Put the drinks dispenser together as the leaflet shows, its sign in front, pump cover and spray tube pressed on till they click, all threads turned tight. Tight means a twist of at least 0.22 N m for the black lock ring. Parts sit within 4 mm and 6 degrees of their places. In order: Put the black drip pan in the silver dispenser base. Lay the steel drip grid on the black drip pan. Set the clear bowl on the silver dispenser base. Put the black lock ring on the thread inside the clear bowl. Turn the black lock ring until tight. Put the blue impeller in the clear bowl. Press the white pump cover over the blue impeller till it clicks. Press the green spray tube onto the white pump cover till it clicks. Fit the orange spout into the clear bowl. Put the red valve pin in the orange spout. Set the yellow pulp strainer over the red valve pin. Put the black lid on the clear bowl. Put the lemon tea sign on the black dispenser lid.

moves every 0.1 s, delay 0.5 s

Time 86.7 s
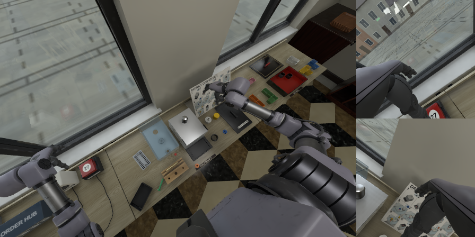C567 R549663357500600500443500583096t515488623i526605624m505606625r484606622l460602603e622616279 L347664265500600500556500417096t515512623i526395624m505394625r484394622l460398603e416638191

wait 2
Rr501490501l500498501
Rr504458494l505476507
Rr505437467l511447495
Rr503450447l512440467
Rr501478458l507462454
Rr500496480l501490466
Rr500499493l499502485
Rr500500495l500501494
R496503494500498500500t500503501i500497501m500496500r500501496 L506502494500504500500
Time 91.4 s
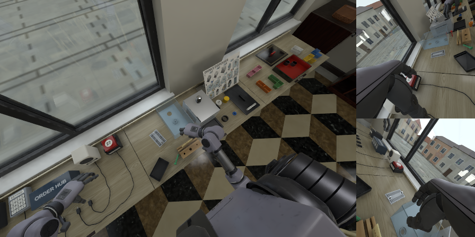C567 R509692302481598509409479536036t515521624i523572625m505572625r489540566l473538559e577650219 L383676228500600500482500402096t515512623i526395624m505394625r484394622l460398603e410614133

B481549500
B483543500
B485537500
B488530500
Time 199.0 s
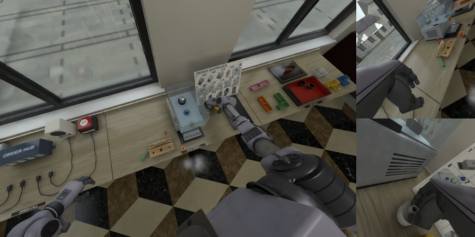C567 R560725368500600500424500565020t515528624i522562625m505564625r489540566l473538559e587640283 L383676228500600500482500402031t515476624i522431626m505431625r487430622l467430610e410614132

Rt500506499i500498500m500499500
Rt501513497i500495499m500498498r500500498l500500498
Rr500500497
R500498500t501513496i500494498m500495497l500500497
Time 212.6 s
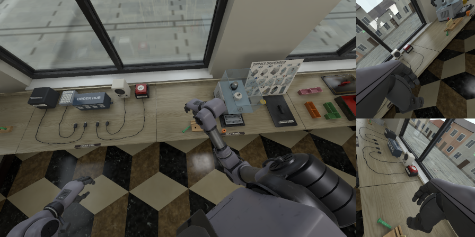C567 R516668328500600499435501576039t515520624i523574625m505574625r489540566l473538559e565655248 L383676228500600500482500402031t515476624i522431626m505431625r487430622l467430610e410614132

R499555499
R500550500
R500540501
R500531500
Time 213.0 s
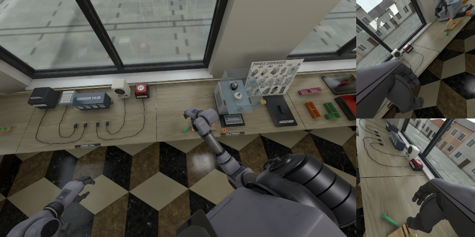C567 R516693328500600499435501576039t515520624i523574625m505574625r489540566l473538559e567655240 L383676228500600500482500402031t515476624i522431626m505431625r487430622l467430610e410614132

R499522500501501500500
R499513500
hold
hold
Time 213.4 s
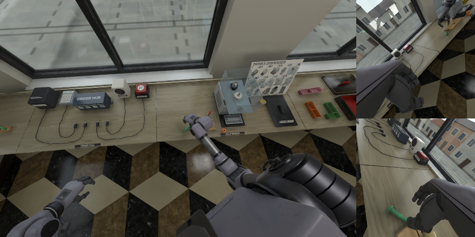C567 R516715328500600499435501576039t515520624i523574625m505574625r489540566l473538559e566655238 L383676228500600500482500402031t515476624i522431626m505431625r487430622l467430610e410614132

hold
R502508502500499500500t500503500i500497500m500497500
R503517504500498500500t500504500i500495500m500496500
R502521504500498500500
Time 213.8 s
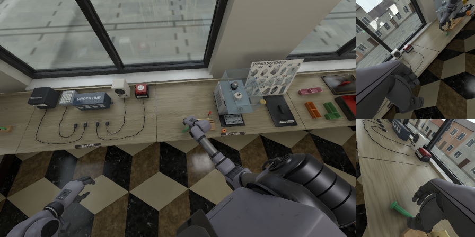C567 R515723328500600500435500576039t515520624i523574625m505574625r489540566l473538559e565655239 L383676228500600500482500402031t515476624i522431626m505431625r487430622l467430610e410614132

R501520502t500503500i500495500m500496500
R500516500t500503500i500495500m500496500
R500511499t500503500i500495500m500496500
R500506500t500503500i500495500m500496500
Rt500503500i500495500m500496500
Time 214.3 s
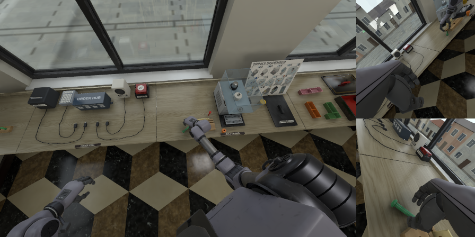C567 R516727328500600500434500575034t515523624i523571625m505572625r489540566l473538559e565655241 L383676228500600500482500402031t515476624i522431626m505431625r487430622l467430610e410614132

Rt500503500i500495500m500496500
Rt500504500i500495500m500496500
Ri499495500m500496501
Rt500504501i499494500m500496501
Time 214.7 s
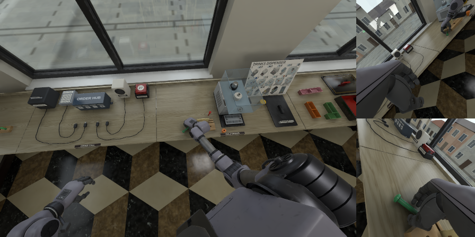C567 R516734329500600500434500575025t515526624i522565625m505567625r489540566l473538559e563655243 L383676228500600500482500402031t515476624i522431626m505431625r487430622l467430610e410614132

Rt500504500i499494500m500495500
Rt501500500i500498500m500494500
Rt500500499i500499499m500494500
Rt500502500i500498499m500499500
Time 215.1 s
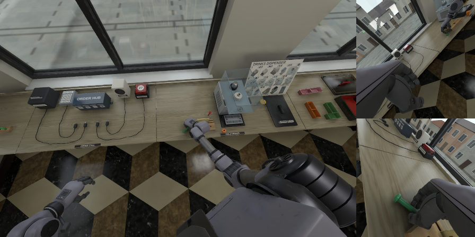C567 R516734329500600500434500575016t515530624i522559626m505562625r489540566l473538559e563655243 L383676228500600500482500402031t515476624i522431626m505431625r487430622l467430610e410614132

Rt500510498i499493498m500498498r500500499
Rt501517495i499490497m500496497r500500497l500500497
Rt502521493i499488496m500493496
Rt502519494r500500497 Lt500503501i500495501m500497500r500501500
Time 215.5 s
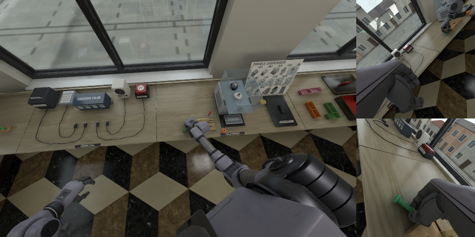C567 R516734329500600500434500575009t515532625i521556627m505556626r489540566l473538559e563655243 L383676228500600500482500402031t515476624i522431626m505431625r487430622l467430610e410614132

Rr500500497l500500498 Lt500514502i502483502m500488502r501513493l501506498
Rl500500498 Lt500526501i502475501m500475502r502526476l505523488
Rr500500497l500500498 Lt500530498i503471497m500469500r502528455l506532469
Lt501522497m500475498r501516458l504523459
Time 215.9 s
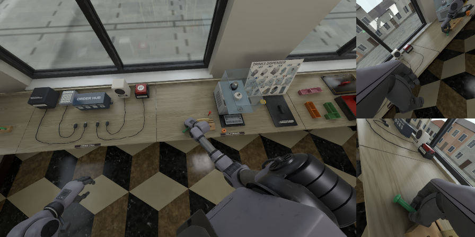C567 R516734329500600500434500575007t515532625i521555626m505555625r489540565l473538558e563655243 L383676228500600500482500402031t515476624i522431626m505431625r487430622l467430610e410614132

Rr500501497l500501498 Lr500504474l501509467
Lr500499488
Li500499500r500498494l500501494
Rr500501498l500501498 Lt500501500r500499497l500499496
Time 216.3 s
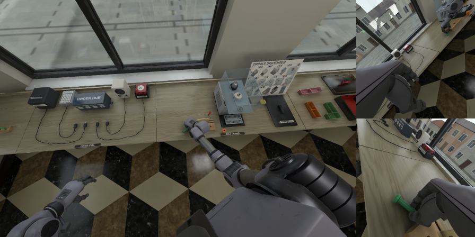C567 R516734329500600500434500575007t515533625i521554626m505554625r489540561l473538555e563655243 L383676228500600500482500402059t515490626i524414628m505418627r488445612l469440606e410614132

R499499499 L502500502501501500500t500494501i499507501m500502500
R498489500499500500500 L509498512504504499500t500490501i499511501m500506500
R493478501498499501500 L517497524507507497500t500488501i499512501m500509500
R480470502493498502500 L525496537510510496500t500489501i499510500m500510500
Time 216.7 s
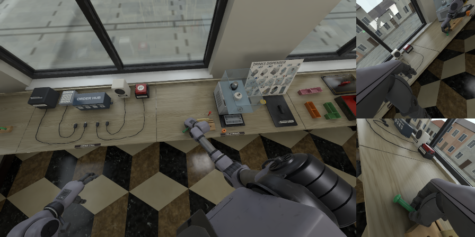C567 R516734329500600500434500575007t515533625i521554626m505554625r488541558l473539553e563655243 L383676228500600500482500402096t515511623i526395624m505394625r489461569l473463564e410614132

R466467500487496503500 L531495544513512496500i499510500m500510500
R456463500484495504500 L533494549515514495500i499510500m500511500
R452462500482495504500 L534494550515514495500t499499498i500505500m500511500
R452463500482495504500 L534494549514514495500t499495499i500503500m500505500
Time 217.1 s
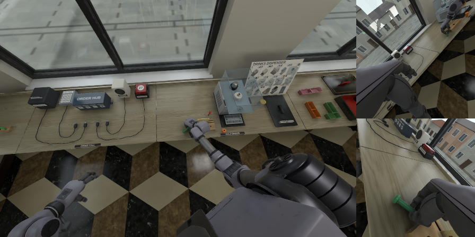C567 R516732328500600499434501575007t514533625i521554626m505554625r488542556l472540551e563655243 L385675230500600502479503402094t515508624i525402625m505396625r489460566l473462560e411616133

R451462499482494505500 L534494549515514495500t500492500m500505500
R452462499482494505500 L533495549515514495500t500495500i500504500
R451462499481495504500 L534495549514514495500t501480498i499512499m500512498r500500497l500500498
R451462500482495504500 L534495549514514495500t500499500i500500499m500501500r500499500l500501500
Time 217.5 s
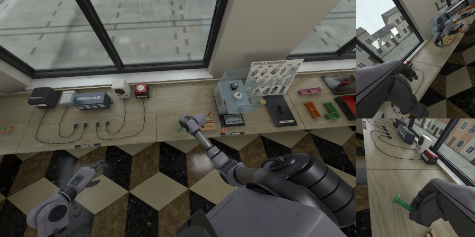C567 R503719328497599484430509571007t514533625i521554626m505554625r488542556l472540551e557655248 L397673248509598520463521409069t516496625i524415625m505409625r489460566l473462560e421635147

R452463500482495505500 L533495549514514495500t500502500i500496500r500500501
R455466498483495504500 L533495549514514495500l500500501
R460469499485495504500 L532495548514514495500
R468475499488496503500t503519494r500501500l500501500 L527496541512512496500
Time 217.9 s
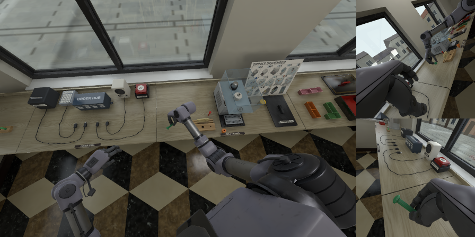C567 R483703326493591459424521561007t514533625i521554626m505554625r488542556l472540551e542652261 L413671270521590537448543426057t515490625i524418625m505417625r489460566l473462560e432647170

R478483499492498502500 L521497531510509496500
R489492499496499501500 L515498522507506497500
L511499516505505498500
L510499515504504499500
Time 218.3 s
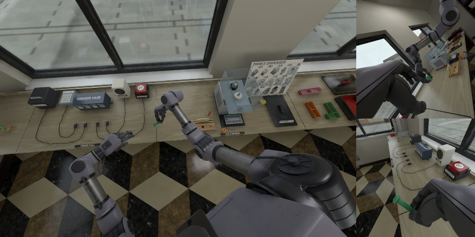C567 R463687325492577436418531548007t514533625i521554626m505554625r488542556l472540551e527642275 L428668292537579549439560449053t515487625i524419625m505419625r489460566l473463560e441650194

L509499513503503499500
R500500500 L505499508502502499500
hold
hold
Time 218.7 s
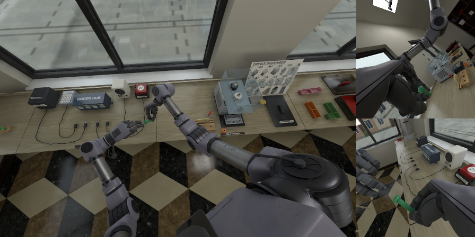C567 R453679325493568427415534540006t515533625i521554626m505555625r488543556l472540551e520635282 L438666307549569554436570468055t515488624i524418625m505418625r489460566l473462560e443646210

hold
hold
hold
hold
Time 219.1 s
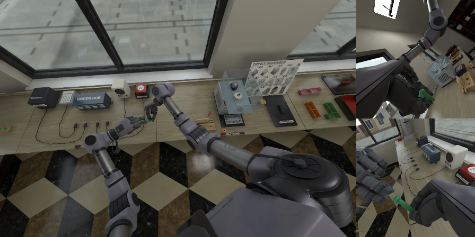C567 R453679325493568427415534540006t515533625i521554626m505555625r488543556l472540551e520635282 L442666312553565555436573475055t515488624i524418625m505418625r489460566l473462560e443644216

hold
L505505503498501501500t500496500i500502500m500502500
L511510507497502501500t500493500i500505500m500505500
L513512510m500505500
L511512509t500495500i500505500m500505500
L508509507t500496500i500505500m500505500
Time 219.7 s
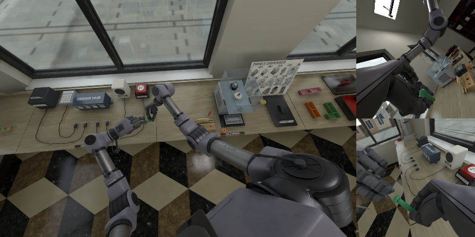C567 R453679324493568427415534540006t515533625i521554626m505555625r488543556l472540551e520635282 L442666312553565555436573475055t515488624i524418625m505418625r489460566l473462560e443644216

L505506505t500496500i500505500m500505500
L502503503t500496500i500505500m500505500
Lt500496500i500505500m500505500
Lt500496500i500505500m500505500
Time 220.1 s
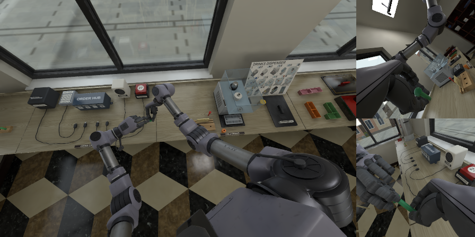C567 R453679325493568427415534540006t515533625i521554626m505555625r488543556l472540551e520635282 L446670315553567552435572474044t515482625i523423625m505423625r489460566l473462560e445642220

Lt500495500i500505500m500505500
Lt500495500i500505500m500505500
Lt500495500i500505500m500505500
Rt504519493i499488495m500494497 Lt500495500i500505500m500505500
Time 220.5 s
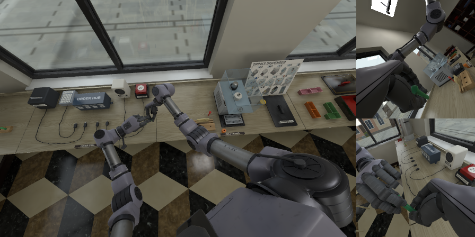C567 R453679325493568427415534540006t515533625i521554626m505555625r488543556l472540551e520635282 L448672317553567552435572474033t515477625i523429625m505429625r489460566l473462560e446642222

Lt500495500i500505500m500505500
Lt500495500i500505500m500505500
Lt500495500i500505500m500505500
Lt500495500i500505500m500506500
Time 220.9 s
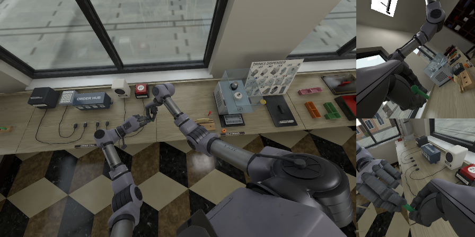C567 R453679325493568427415534540006t515533625i521554626m505555625r488543556l472540551e520635282 L448672317553567552435572474021t515472625i522435625m505436625r489460566l473462560e446642222

Lt500500499i500505500m500503500
Lt500500499i499506500m500500499
Lt501487496i500505498m500506497r500500499l500500499
Lt504468487i499512494m500514493r500500497l500500498
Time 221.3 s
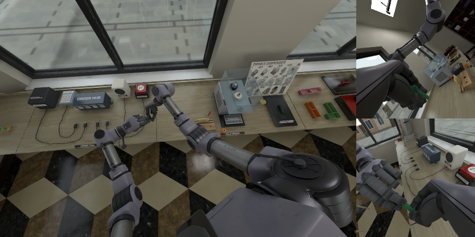C567 R453679325493568427415534540006t515533624i521554626m505555625r488543556l472540551e520635282 L448672317553567552435572474009t515466625i521441625m505442626r489460566l473462560e446642222

Lt505461482i499516492m500518491l500500497
Lt504465483i499516492m500518490r500500497
Lt504467483i499516492m500519489r500500497l500500498
Rt502514496i499491497m500496498 Lr500500497l500500498
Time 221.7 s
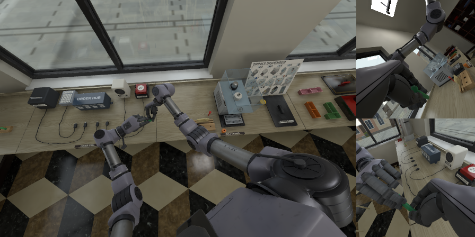C567 R453679325493568427415534540006t515533624i521555626m505555625r488543556l472540551e520635282 L448672317553567552435572474007t515467625i521446626m505444626r489460566l473462560e446642222

R500500500t501505499i500497499m500499499 Lr500500497l500500498
Rt500499500i500501500m500501500
L499500500t504468484r500499497l500499498
Ri500501500m500501500
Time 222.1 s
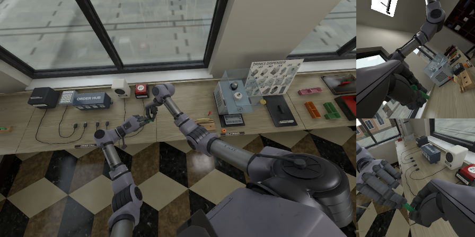C567 R453679324493568427415534540006t515533624i521554626m505555625r488543556l472540551e520635282 L448672317553567552435572474001t515461624i521447625m505444626r489460563l473462557e446641222

Rt500500499m500501500
Rt500497500i500503500m500503500 Lm500520489r500499498l500499498
Rt500493500i501508499m500508500r500499503l500499502
R500499501t500492500i501512499m500511500r500498506l501498505
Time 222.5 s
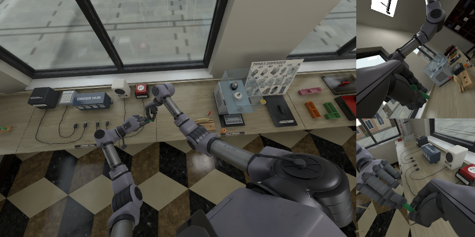C567 R453679324492568427415534540009t515531625i521556626m505556625r488543556l472540551e520635282 L448672317553567552435572474001t515461624i521447625m505443626r489460559l473462555e446642222

R500492508t500493500i501510499m500510500r500497507l501498506 Lr500499499l500499499
R501485516t500497500r500498506l500498505 L499500499500499500500
R502480522t500501500r500499504l500499504 L491496496497494500500
R506479522501499500500r500500503 L481492490493488500500
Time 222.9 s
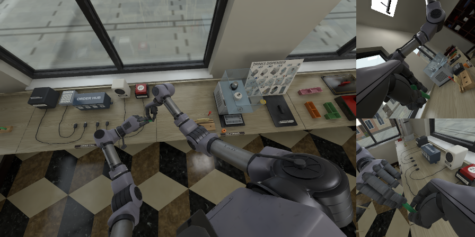C567 R453679324493568427415534540013t515530624i521558626m505558625r488543556l472540551e520635282 L448672317553567552435572474001t515461624i521447625m505444626r488459557l473461552e446641222

R519481516505496501500 L471488483489483499500
R535482512509493503500 L464485480487478499500t504467482i499517492m500521487
R547483510512490503500 L461483478486476499500
R552481511514489503500 L460482478485475499500t505463479i498519491m500523486
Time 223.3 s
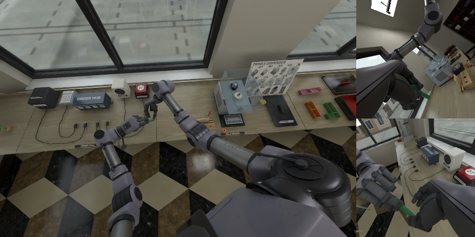C567 R453674329492568427415534540032t515522624i522569625m505569625r489540564l473538558e519633285 L447672316552567553435571473001t515461624i521447625m505444626r488457555l472460551e446642222

R554479512514488504500 L457481479484474500500t506459475i498521489m500525484
R555479512514487504500 L457482479484474500500t506458473i498522488m500526483
R555480512514488503500 L458483480485474500500
R554479512514488503500 L457482480485474500500
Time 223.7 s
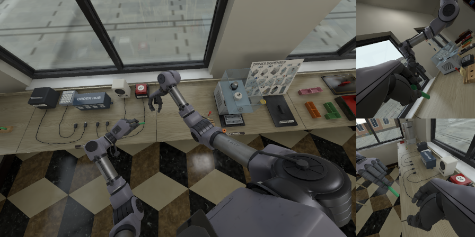C567 R464666336496574433412528537030t515524624i522569625m505569625r489540566l473537559e524632290 L433667309538576553447565445001t515461624i521447625m505444626r488457555l472460551e447648210

R554480511513488504500 L457483480484474500500
R555479512514488504500 L455482480484473500500
R555480512514488503500 L456483480484474500500
R554481511514488503500 L456483480484474500500
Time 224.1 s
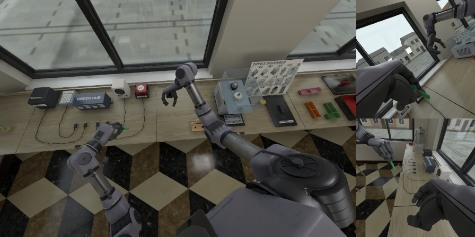C567 R487658342502587451405516526030t515524624i522569625m505569625r489540566l473537559e541638292 L414659300520587545475549416000t515460623i521447624m505443626r488457555l472460551e445650199

R554481511513489504500 L456483481484474500500
R554480512513489504500 L457484481484475500500
R549482511512490504500 L461485483485478500500
R538487508510492503500 L469488486487482500500
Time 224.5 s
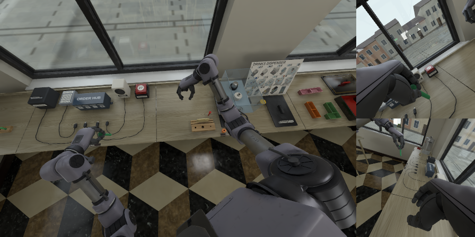C567 R511649347504596472401507511030t515524624i522569625m505569625r489540566l473537559e566636297 L395652290506595529510528405000t515460623i521447624m505443626r488457555l472460551e441649198

R523492505506495501500 L481493491492489500500t506459474m500527482
hold
Lt505461477i498520490m500526484
Lt504468483i499516492m500523486r500499500
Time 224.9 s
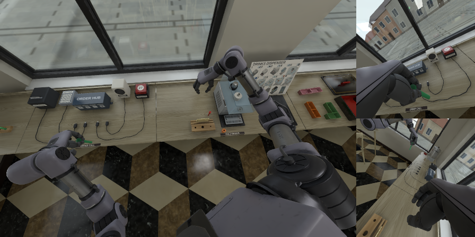C567 R533641353502600493400501495030t515524624i522569625m505569625r489540566l473537559e599620299 L377645281500600509545508411000t515460623i521447624m505443626r488457555l472460551e433644205

R501500500 L500500500499500500500t503470485i499515493m500521487
L500500500
B500498498
B500494491
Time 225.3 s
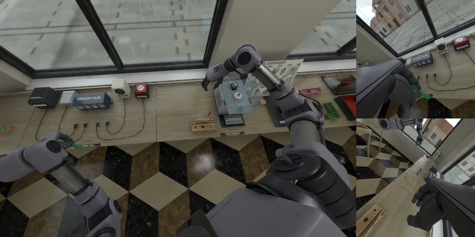C567 R541638355500600500401500489030t515524624i522569625m505569625r489540566l473537559e614605298 L370642278500600500556500417000t515460623i521447624m505443626r488457555l472460551e428640210

B500487482
B499480472
B499473463
B499468455
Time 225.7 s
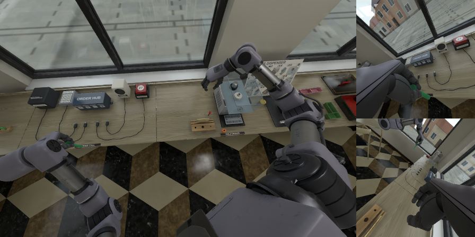C567 R542638355500600500401500489030t515524624i522569625m505569625r489540566l473537559e614605298 L370642278500600499556499417000t515461624i521447625m505444626r488457555l472460551e428640210

B498462447
B497458440
B497453434
B497449428
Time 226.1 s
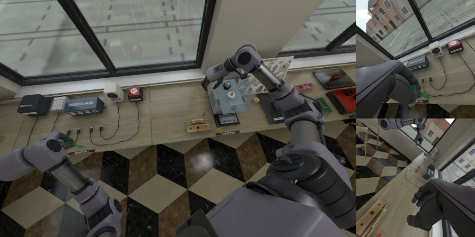C567 R542638355500600500401500489030t515524624i522569625m505569625r489540566l473537559e612605299 L370642278500600499556499417000t515461624i521447624m505444626r488457555l472460551e427640208

R501500501500500500500 B496446424
B495445421
B495442418
B495442418
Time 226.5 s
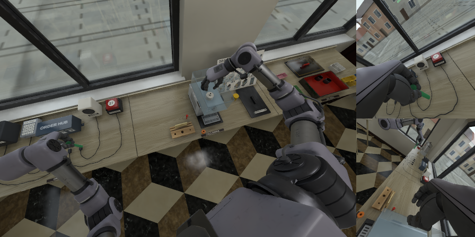C567 R542638355500600500401500489030t515524624i522569625m505569625r489540566l473537559e610605299 L370642278500600499556499417000t515461624i521447624m505444626r488456555l472460551e426640207

B496443420
B496444421
Lm500522487 B496445421
B496447425
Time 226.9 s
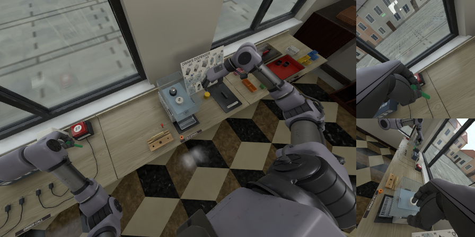C567 R541638355500600500401500489030t515524624i522569625m505569625r489540566l473537559e609605299 L370642278500600499556499417000t515461624i521447624m505444626r488456555l472460551e426640206

R500500499 B496452432
B497456437
B498460443
B498465451
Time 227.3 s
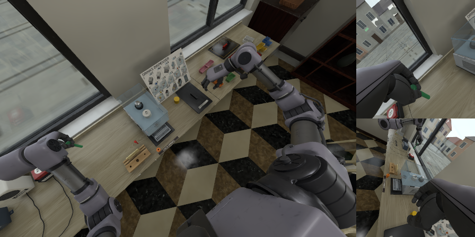C567 R541638355500600500401500489030t515524624i522569625m505569625r489540566l473537559e609605299 L370642278500600499556499417000t515461624i521447624m505444626r488456555l472460551e426640206

B498470458
B499477468
B500484477
B500491486
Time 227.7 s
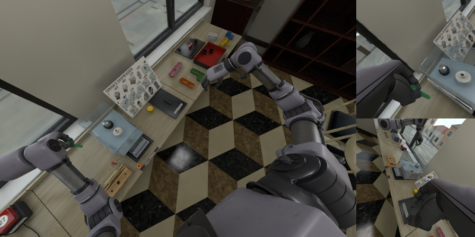C567 R542638355500600500401500489030t515524624i522569625m505569625r489540566l473537559e611605299 L370642278500600499556499417000t515461624i521447624m505444626r488456555l472460551e427640207

hold
hold
hold
hold
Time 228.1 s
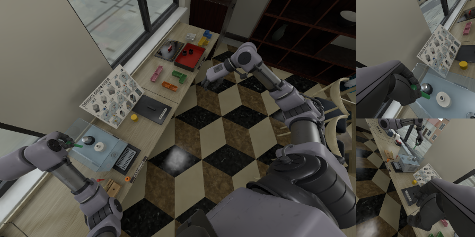C567 R542638355500600500401500489030t515524624i522569625m505569625r489540566l473537559e613605298 L370643278500600499556499417000t515461624i521447624m505444626r488456555l472460551e428640209

hold
Lt502470485m500522486
hold
hold
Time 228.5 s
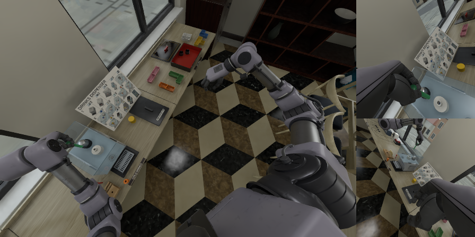C567 R541638355500600500401500489030t515524624i522569625m505569625r489540566l473537559e614605298 L370642278500600499556499417000t515461624i521447624m505444626r488456555l472460551e429640211

L501514500500500502500
L502529500500500504500
L504538500500500504500t503468484m500523485
L503536500500500505500t503470486m500522486
L502530501500500504500
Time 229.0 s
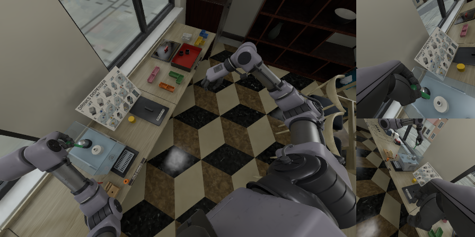C567 R541638355500600500401500489030t515524624i522569625m505569625r489540566l473537559e614605298 L370642278500600499556499417001t515461624i521447624m505444626r488456555l472460551e428640210

L502522501500500503500i499514493
L501517500
L501515500
L501509500
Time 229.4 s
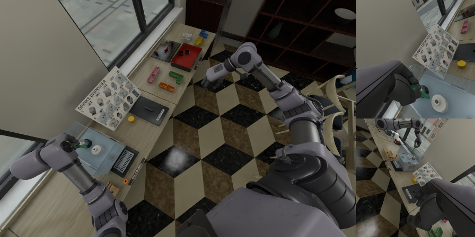C567 R542638355500600500401500489030t515524624i522569625m505569625r489540566l473537559e614605298 L371652278496600499556502417000t515461624i521447624m505444626r488456555l472460551e434644207

hold
hold
L500500500
hold
